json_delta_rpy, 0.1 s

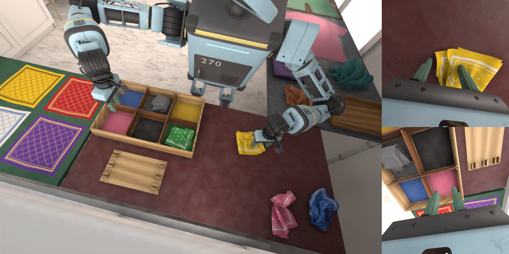R 419 -390 213, 1 1 -100, 100 -1 1, 30. L 334 289 19, -2 9 -100, 23 -97 -9, 62. Base. Camera 785 -43 793, -51 -4 -86, -22 97 9

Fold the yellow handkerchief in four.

{"left": {"position": {"x": 0.1, "y": -0.2, "z": -0.7}}}
